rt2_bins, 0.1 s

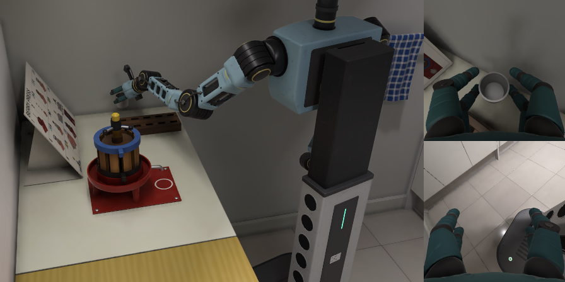R 44 -235 602, -51 -47 -72, -56 82 -13, 112, tips 19 -66 131, 19 66 131, -19 66 131, -19 -66 131. L 720 394 922, 79 21 -57, 26 -97 0, 49, tips 19 33 131, 19 -33 131, -19 -31 136, -19 30 135. Base. Camera -1047 1082 1857, 72 -46 -52, -52 -85 3

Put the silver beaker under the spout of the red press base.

0 128 128 128 128 128 128 0 128 128 128 128 128 128 128 128 128 128 128 128 128 128 128 128 128 128 144 128 128 128 128 128 128 128 128 128 128 128 128 127 128 129
